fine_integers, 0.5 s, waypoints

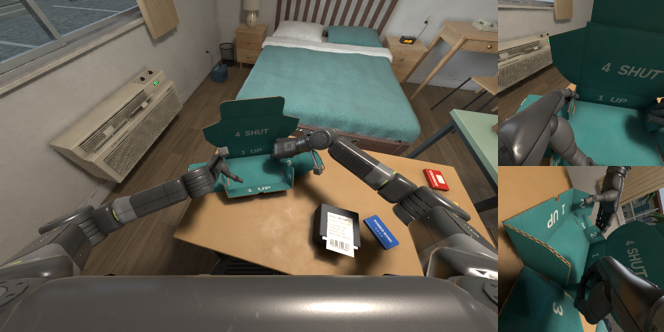R 516 -129 841, 42 6 -91, -6 100 4, 0, tips 18 39 106, 19 52 108, 6 45 63, -10 43 56, -22 42 51. L 437 64 874, 26 -60 -76, -85 -52 12, 96, tips 15 26 115, 23 -117 117, 3 -122 116, -13 -121 114, -29 -116 93. Base. Head 0 54. Camera 72 0 1410, 57 0 -82, 0 -100 0
51629,-12907,84142,-632,27041,683,0,1768,3863,10601,1896,5232,10839,648,4469,6315,-1000,4303,5577,-2190,4191,5093,43694,6388,87383,22958,-12210,7575,9600,1499,2593,11495,2341,-11719,11717,294,-12200,11588,-1257,-12063,11355,-2855,-11637,9297,0,0,0,-6,9431

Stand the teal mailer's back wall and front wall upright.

49629,-12972,83792,320,27078,400,0,2071,6069,9083,2500,2998,8872,644,4421,6381,-1031,4245,5580,-2136,4148,5132,43371,6824,87032,22326,-12873,7135,9600,1501,2611,11486,1623,-12202,11315,579,-11185,11993,-1253,-12078,11349,-2848,-11641,9293,-2,4,5,-1,9429
